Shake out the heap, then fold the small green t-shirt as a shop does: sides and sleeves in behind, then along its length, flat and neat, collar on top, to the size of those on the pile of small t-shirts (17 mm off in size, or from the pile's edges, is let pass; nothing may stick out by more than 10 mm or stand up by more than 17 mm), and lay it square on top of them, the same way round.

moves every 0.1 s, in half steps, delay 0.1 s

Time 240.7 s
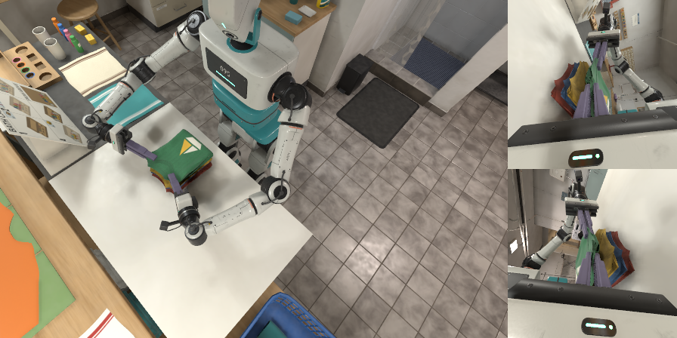C564 R418727369588523458472596496008e395704462 L435727352453523585502404528007e531705333

R497506496509502495500 L498506498507498493500
hold
R500500502500500500500
hold
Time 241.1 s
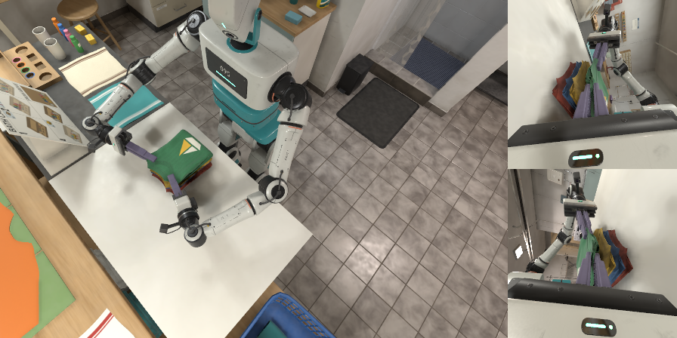C564 R417728368588523459476597501008e395704460 L435728352453522586498403523007e530705333

hold
R498504498506502497500 L500506498503498495500
R497508496511502492500 L499510496506498489500
R499510496511502492500 L497510496508498489500
R497510496511502492500 L497508496508496489500
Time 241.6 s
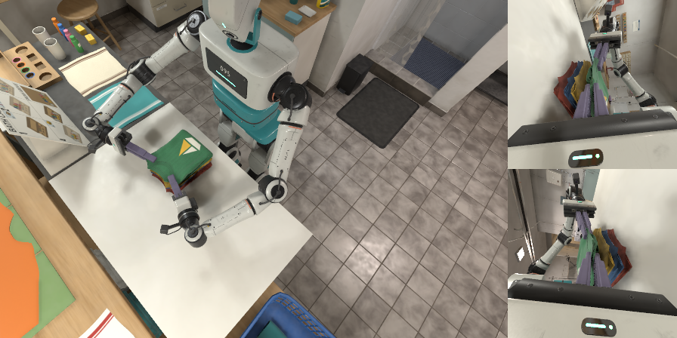C564 R417729368589522459479598505008e396704459 L435729351453522586494402521007e529705333

R498510498511502492500 L498508498508496489500
R497510496511502494500 L498510498507498491500
R500510498508502497500 L498508498505498493505
hold
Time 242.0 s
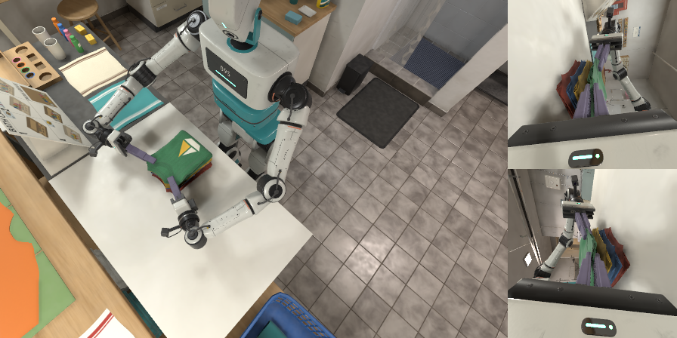C564 R417730367589520460484598513008e397704457 L434730351453519586486402515007e527705334

L500502500
hold
hold
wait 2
R502496498502500500507 L500496500500500500510
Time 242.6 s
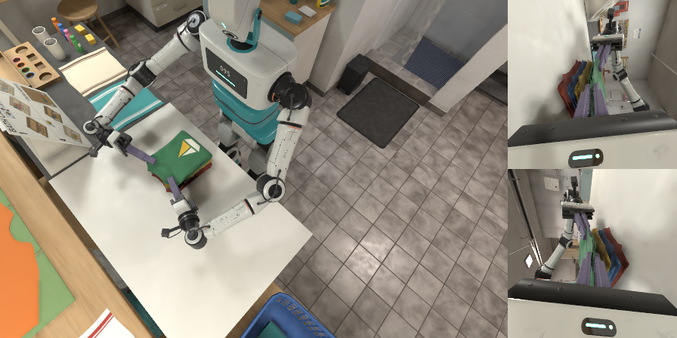C564 R417731367589520459485598514008e397704457 L434731351453520586485402514007e527706334

R502492498502500500513 L498492500500500500513
R502492498 L498490500
R500492500500500500519 L498492500500500500519
R500498500500500500500 L498494500
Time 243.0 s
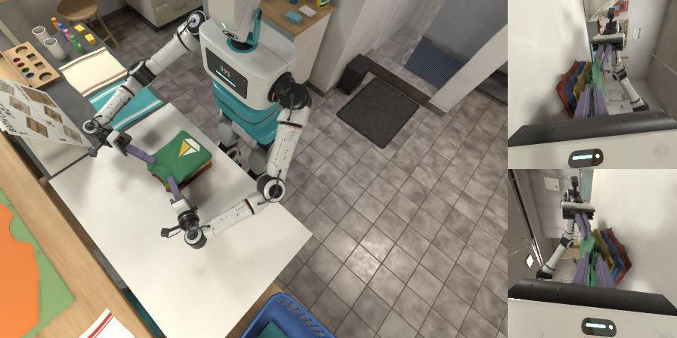C564 R417729367589520459485598514020e396703457 L434730351453520586485402514007e528705334

R500498500500500500506 L498496500500500500506
R502496500 L498496500
R500498500 L500496500
R490498504 L505498491
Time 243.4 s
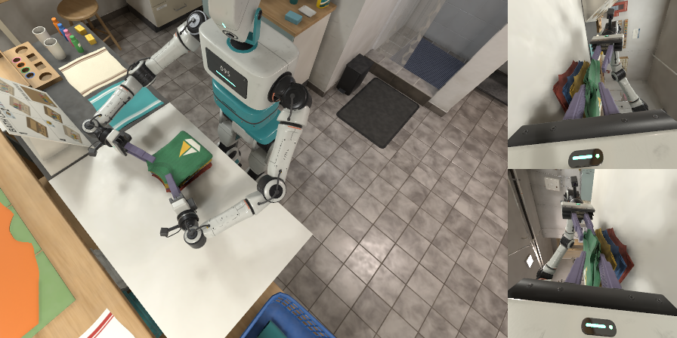C564 R417728367589520459485598514032e396703458 L434728351453519586485402514031e528705334

R481500509 L509500482
R476502512 L511500478
R473502510 L512500476
R464500516 L517500467
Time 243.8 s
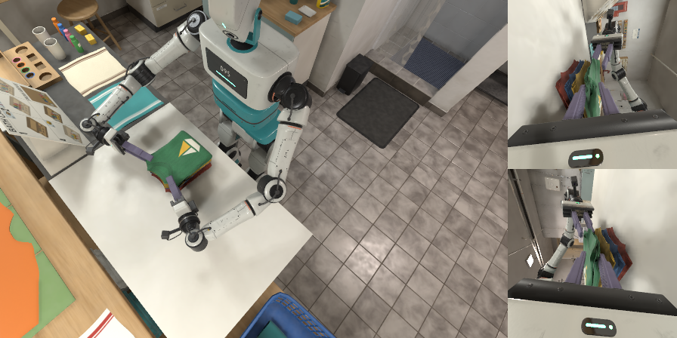C564 R414728368589519459485598514032e396702457 L435728348453519586485402514031e528704333

R454500519 L524498458
R449500522 L525498454
R452500520 L523498456
R472500513 L514500474
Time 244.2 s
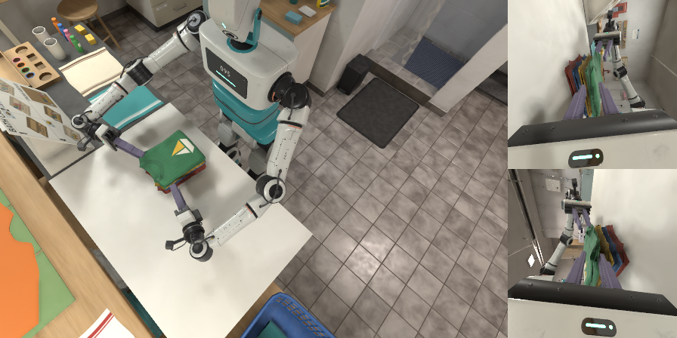C564 R405728372589519459485598514032e395698454 L440728339452519586485402514031e526701331

hold
hold
hold
hold
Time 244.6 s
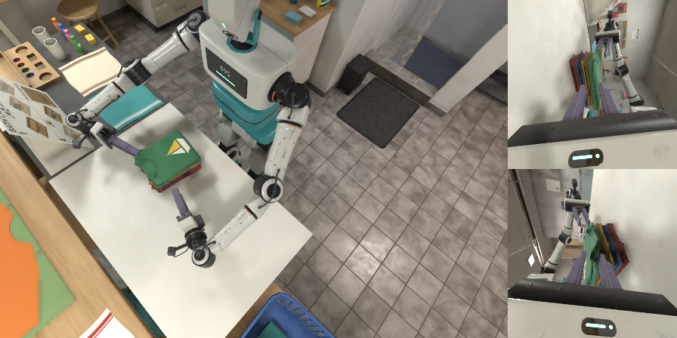C564 R401728374589520459485598514032e395696451 L442728336453519586485402514031e525699331

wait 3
R500502500
R500504500
R502504500
R508504497
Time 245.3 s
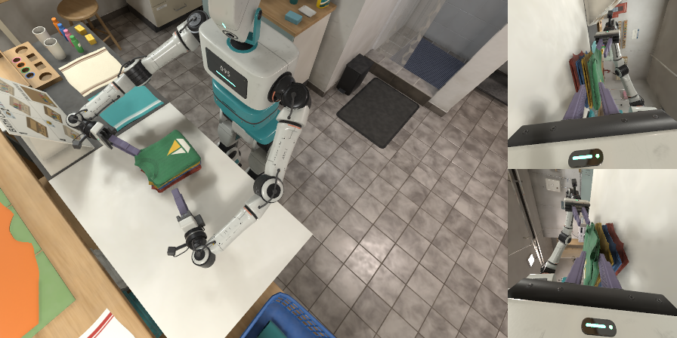C564 R401728374589520459485598514032e395696451 L442728336453520586485402514031e525699331

R515502494
R521502493
R521502493
R519500493
